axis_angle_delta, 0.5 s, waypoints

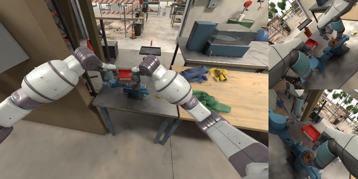R 740 -146 145, 7 0 -100, 99 12 7, 19, tips 22 31 153, 23 86 154, 8 54 92. L 738 24 184, -1 -1 -100, -81 59 0, 36, tips 22 -29 153, 34 -87 155, 8 -84 154. Base. Head -12 45. Camera 205 -17 623, 69 -15 -71, -21 -98 0

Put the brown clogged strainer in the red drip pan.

right position: 0.0 0.0 -2.0; rotation: 1.00 0.00 0.07 0.5; gripper: 1.2; thumb: -0.1 0.4 0.0; index: -0.1 -0.3 0.0; middle: 0.0 0.0 0.0
left position: 0.0 0.0 0.2; rotation: -0.19 -0.70 0.68 0.9; gripper: 2.2; thumb: 0.1 -2.5 -0.6; index: -0.2 1.3 -0.3; middle: 0.0 1.1 -0.4
base: 0.0 0.0 0.0
head: -0.1 0.0
